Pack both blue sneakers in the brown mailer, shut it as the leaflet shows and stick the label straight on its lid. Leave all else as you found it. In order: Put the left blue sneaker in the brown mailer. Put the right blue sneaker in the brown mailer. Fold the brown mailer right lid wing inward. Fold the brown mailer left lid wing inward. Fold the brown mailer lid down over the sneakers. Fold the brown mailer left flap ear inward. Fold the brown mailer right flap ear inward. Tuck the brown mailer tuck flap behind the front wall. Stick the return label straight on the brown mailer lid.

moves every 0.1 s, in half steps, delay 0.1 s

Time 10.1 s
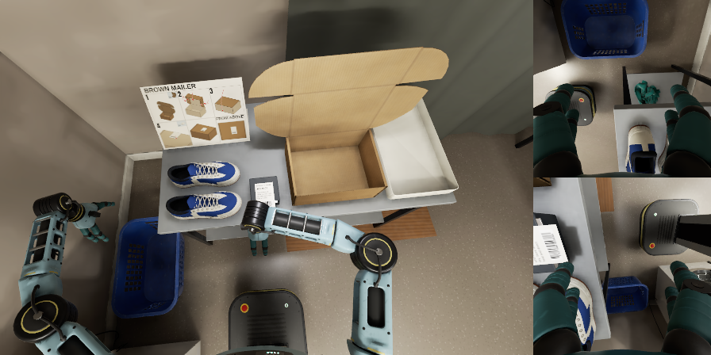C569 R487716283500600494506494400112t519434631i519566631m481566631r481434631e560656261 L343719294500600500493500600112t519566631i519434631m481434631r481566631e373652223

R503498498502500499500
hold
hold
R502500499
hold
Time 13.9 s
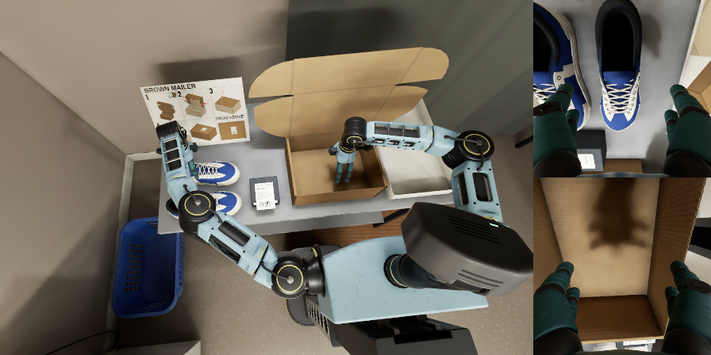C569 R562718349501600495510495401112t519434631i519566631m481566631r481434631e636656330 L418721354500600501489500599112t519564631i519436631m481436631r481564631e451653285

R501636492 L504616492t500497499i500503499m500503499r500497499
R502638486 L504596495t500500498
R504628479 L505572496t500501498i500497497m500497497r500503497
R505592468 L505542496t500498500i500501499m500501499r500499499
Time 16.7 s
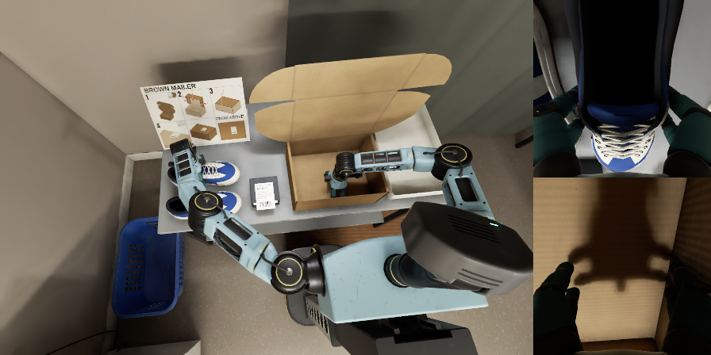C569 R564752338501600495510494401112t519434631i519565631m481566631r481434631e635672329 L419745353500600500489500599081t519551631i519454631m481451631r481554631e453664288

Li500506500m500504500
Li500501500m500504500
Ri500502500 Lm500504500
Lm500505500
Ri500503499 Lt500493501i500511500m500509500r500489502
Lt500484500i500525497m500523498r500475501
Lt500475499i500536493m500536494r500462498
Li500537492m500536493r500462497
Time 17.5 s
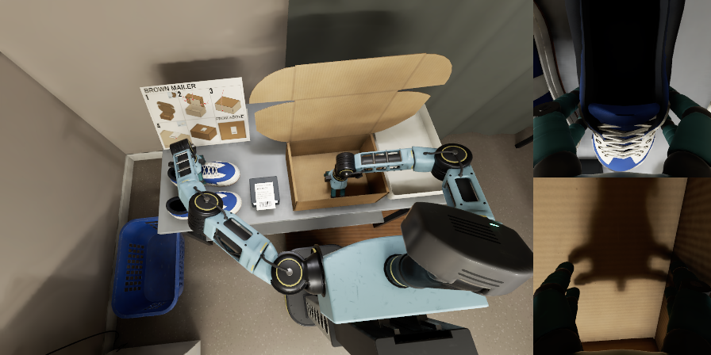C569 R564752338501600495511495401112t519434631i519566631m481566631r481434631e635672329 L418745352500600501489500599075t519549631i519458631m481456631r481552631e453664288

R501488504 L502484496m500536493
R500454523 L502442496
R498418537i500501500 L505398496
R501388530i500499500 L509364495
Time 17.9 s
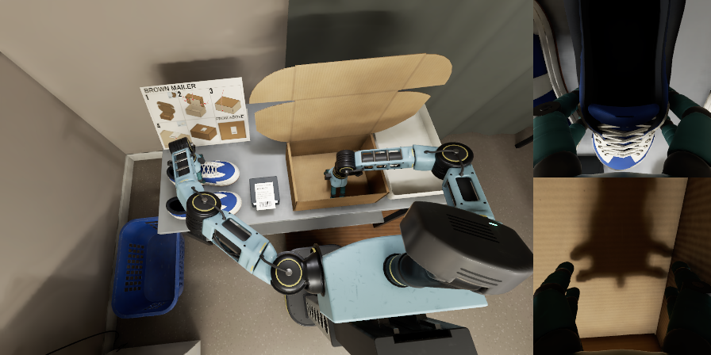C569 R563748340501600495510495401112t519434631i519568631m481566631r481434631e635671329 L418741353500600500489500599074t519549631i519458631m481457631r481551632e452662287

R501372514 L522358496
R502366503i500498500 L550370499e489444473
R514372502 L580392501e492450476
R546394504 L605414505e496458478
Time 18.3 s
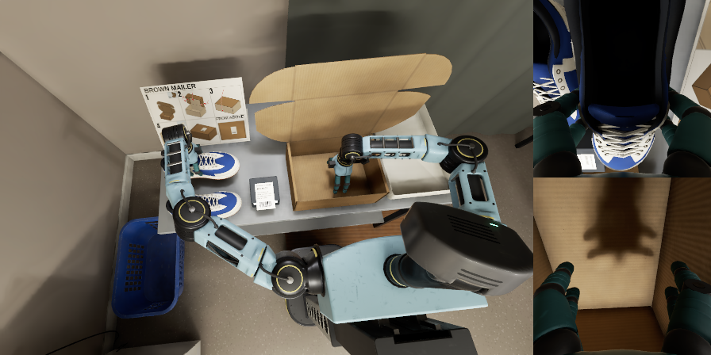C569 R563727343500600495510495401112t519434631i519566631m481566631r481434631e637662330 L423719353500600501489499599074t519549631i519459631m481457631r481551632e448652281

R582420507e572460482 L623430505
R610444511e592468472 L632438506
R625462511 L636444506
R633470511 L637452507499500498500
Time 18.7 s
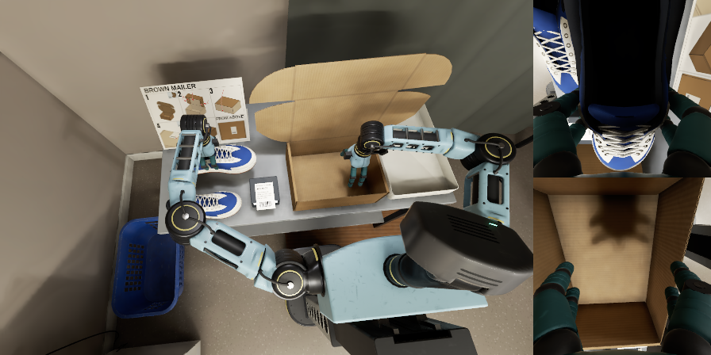C569 R576714345500600495510495401112t519434631i519566631m481566631r481434631e648654327 L442708354499600501489499599074t519549631i519459631m481457631r481551632e447646277

R635472511500496503500 L639464506
R634468510503490513500 L640474507
R635462507506482524500 L642484506
R636458506509478531500 L643490505e533476545
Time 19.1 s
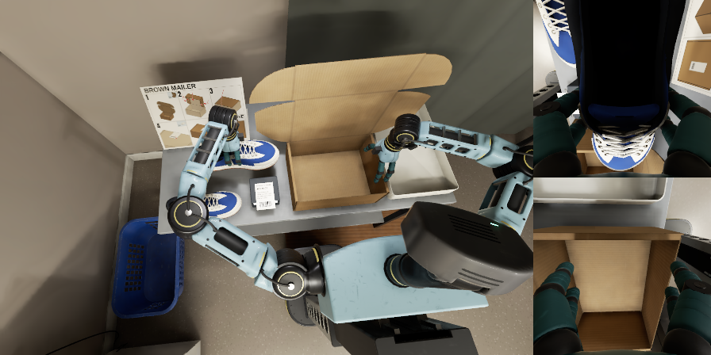C569 R598709347495600496514497401112t519434631i519566631m481566631r481434631e667653317 L465703356499600500489500599074t519549631i519459631m481457631r481551632e449642279

R636456506509474534500 L645494507e539476551
R635456504510474535500 L645496507e546476556
R629458509511472537500 L643496508e551480559
R617460520517470538500 L642498506e558482561
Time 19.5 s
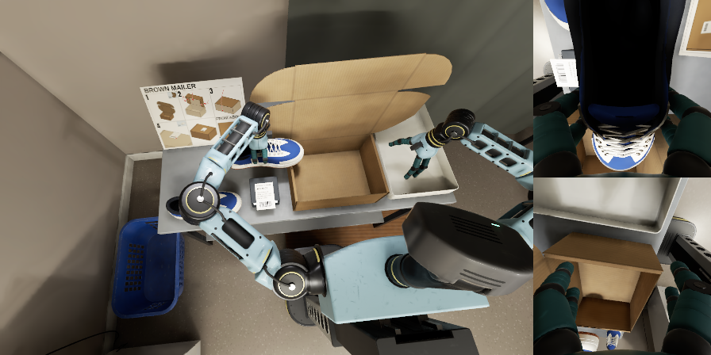C569 R620701348475597499528506404112t519434631i519566631m481566631r481434631e686655297 L489702357499600500489500599074t519549631i519459631m481457631r481551632e455638287

R606464532522466538500 L640496507e564484562
R592466543529462538500 L642498506e571486562
R584470549534458540500 L641498509e578488561
R577472554536456540500 L643496508
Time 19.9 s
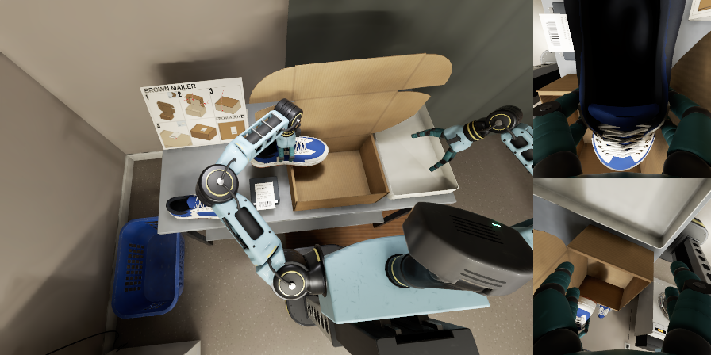C569 R637695354453588504543527414112t519434631i519566631m481566631r481434631e692657282 L513702359499600500489500599074t519549631i519459631m481457631r481551632e465635297

R575474558539460541500 L640496507
R570476564544468540500 L642496506
R565478571548478542500 L642498506
R562480576552488541500 L642496506
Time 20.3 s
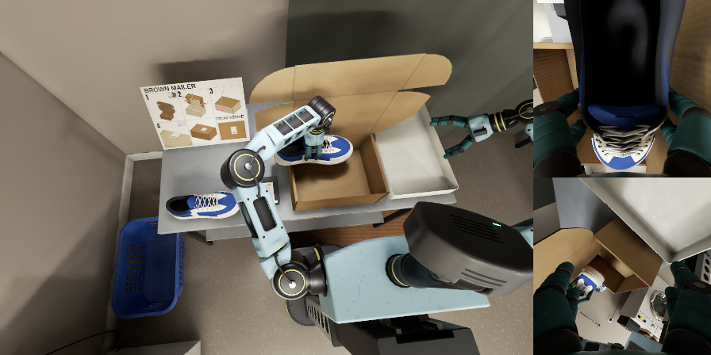C569 R650690365432573509551556434112t519434631i519566631m481566631r481434631e692657283 L536702361499600500489500599074t519549631i519459631m481457631r481551632e480634307

R554486572549496538500 L628496505
R537490550535500526500 L587496501
hold
hold
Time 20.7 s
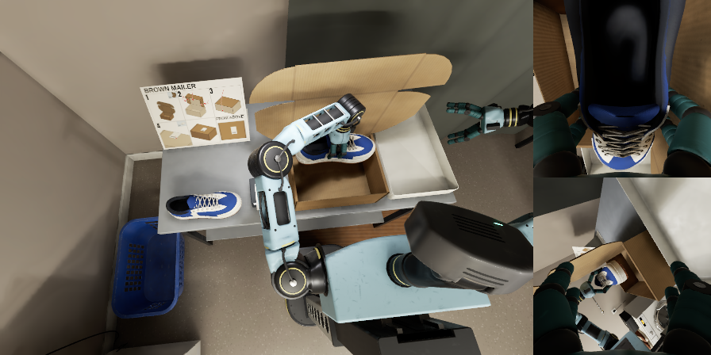C569 R659688377419554522539579452112t519434631i519566631m481566631r481434631e690659288 L556702362499600500489500599074t519549631i519459631m481457631r481551632e496635313

hold
hold
hold
hold
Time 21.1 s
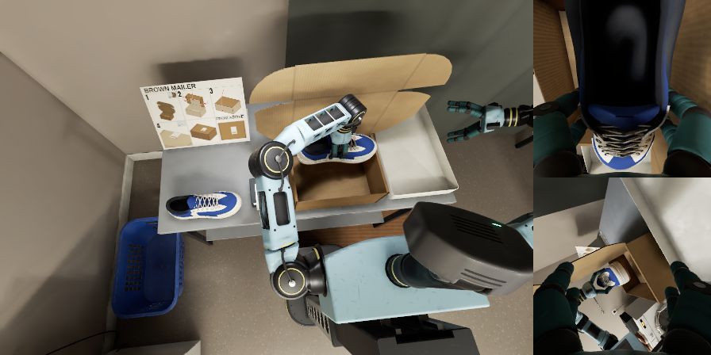C569 R658688377418553523538580454112t519434631i519566631m481566631r481434631e690659288 L556702362500600500489500599074t519549631i519459631m481457631r481551632e497635313

R498500497
L496498498
R494498495
hold
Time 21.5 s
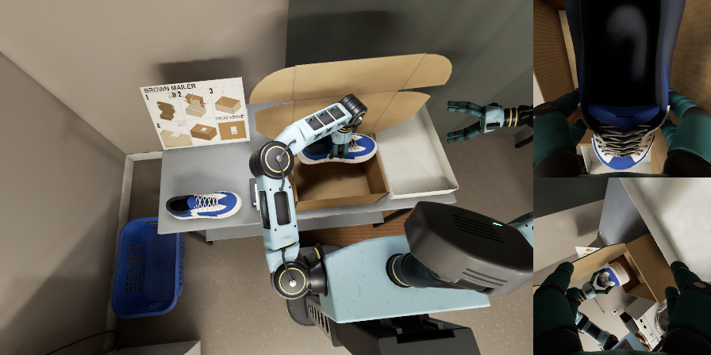C569 R658688377418553523538580454112t519434631i519566631m481566631r481434631e690659288 L556703362500600500489500599074t519549631i519459631m481457631r481551632e497636313

L498496497
hold
hold
L493532508
L488568517
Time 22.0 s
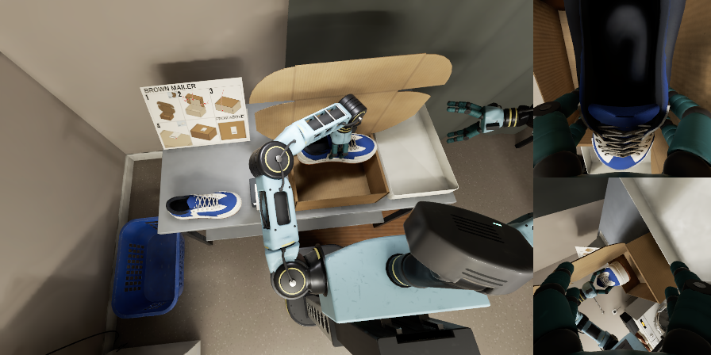C569 R658688377418553523538580454112t519434631i519566631m481566631r481434631e690659288 L556703362500600500489500599074t519549631i519459631m481457631r481551632e497636313

L488598517
L492608509
L496612501e517552515
L498612497
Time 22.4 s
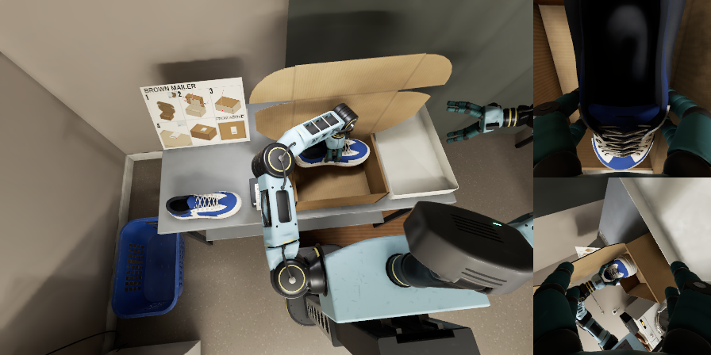C569 R658688377418553523539580454112t519434631i519566631m481566631r481434631e690659288 L555719365500600500489500599074t519549631i519459631m481457631r481551632e499643315

L498604494
L498594497
L498576497
L498558497
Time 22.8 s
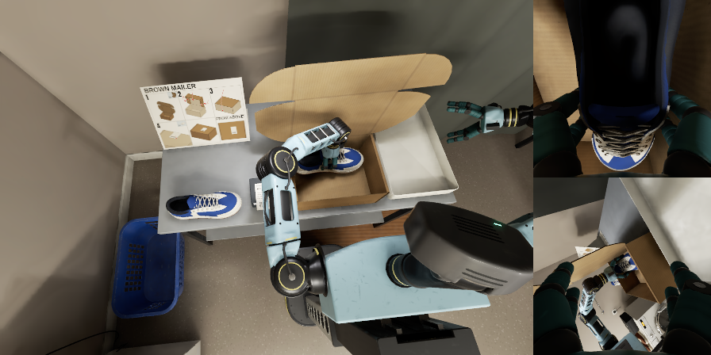C569 R658688377418553523538580454112t519434631i519566631m481566631r481434631e690659288 L555737365500600500489500599074t519549631i519459631m481457631r481551632e501652317

L498534497
hold
L499502496
hold
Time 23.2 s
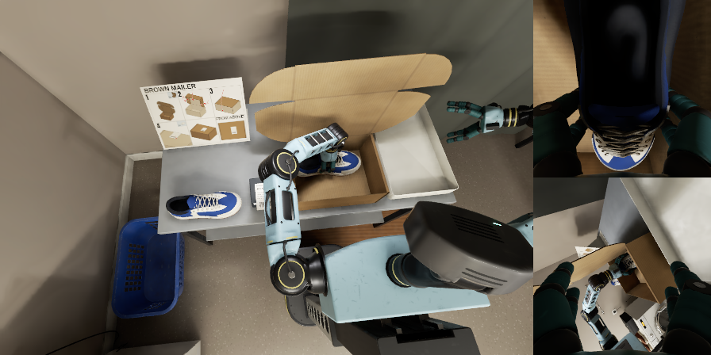C569 R658688377418553523538580454112t519434631i519566631m481566631r481434631e690659288 L554744365500600500489500599074t519549631i519459631m481457631r481551632e503656318

hold
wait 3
L496494498
Lr500464497
hold
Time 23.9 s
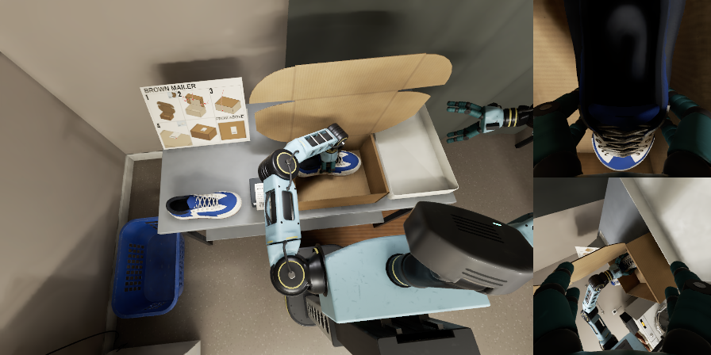C569 R658688377418553523538580454112t519434631i519566631m481566631r481434631e690659288 L554744365500600500489500599074t519549631i519459631m481457631r481551632e503656318

L498496497
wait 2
L498498497t500488500i500519498m500519498r500482500
Lt500501500i500499500m500501500r500501500
Lt500502500i500498500m500498500r500502500
Lt500504500i500496500m500496500r500504500
Lt500509500i500484500m500486500r500510500
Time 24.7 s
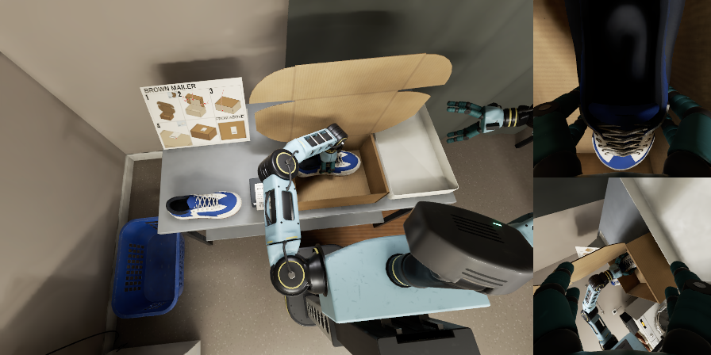C569 R658688377418553523538580454112t519434631i519566631m481566631r481434631e690659288 L554744365500600500489500599079t519551631i519456631m481455631r481554631e502656318

Lt500513501i500477500m500479500r500512500
R499498498 Lt500511500r500509500
Li500490499m500491499
hold
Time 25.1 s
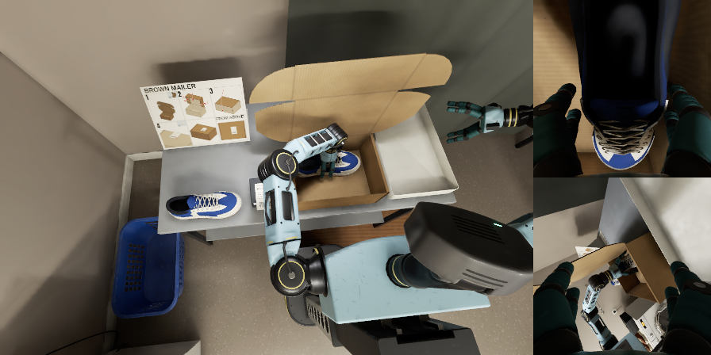C569 R658688377418553523538580454112t519434631i519566631m481566631r481434631e690659288 L554743365500600500489500599112t519565631i519435631m481435631r481565631e502656318

Lt500501500
hold
L499498498r500501499
L499472496
L498430491
L499390486
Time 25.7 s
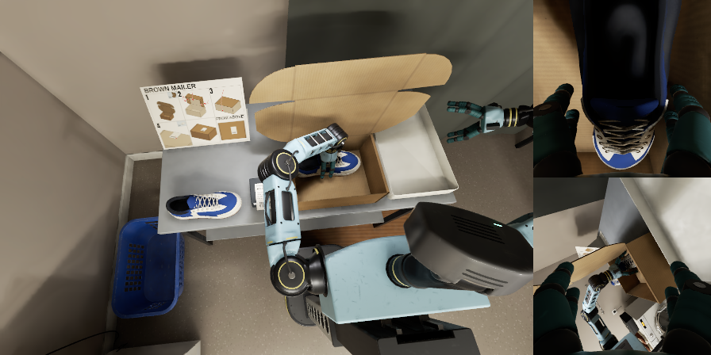C569 R658688377418553523538580454112t519434631i519566631m481566631r481434631e690659288 L554743365500600500489500599112t519566631i519434631m481434631r481566631e502656318

L500368480
L482374471
L452398461
L416430454
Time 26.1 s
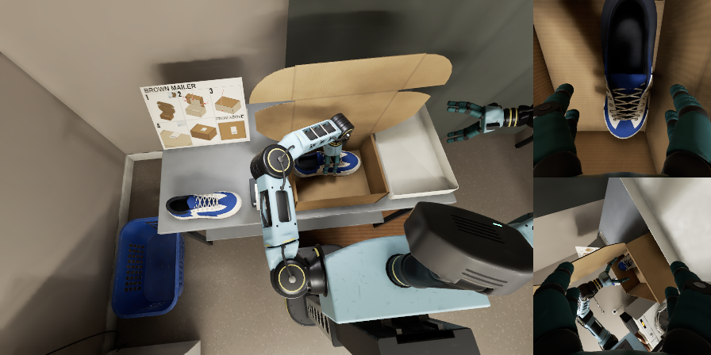C569 R658688377418553523538580454112t519434631i519566631m481566631r481434631e690659288 L554723362500600501489499599112t519566631i519434631m481434631r481566631e497644315

L387462449e400462453
L373482447
L367492446
L366496445
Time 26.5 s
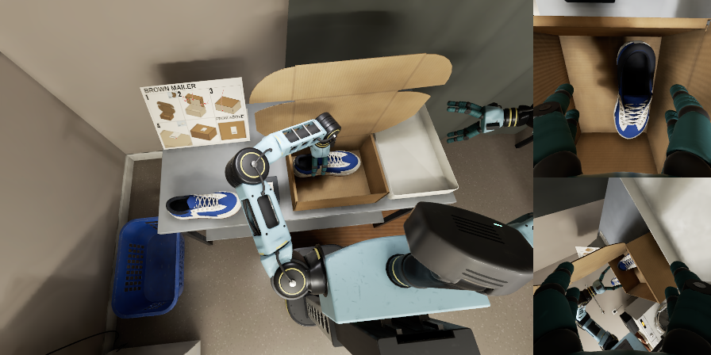C569 R658688377418553523538580454112t519434631i519566631m481566631r481434631e690659288 L538715355501600501489499599112t519566631i519434631m481434631r481566631e480637308

L366496445
L366498445
L366498445
L366498445
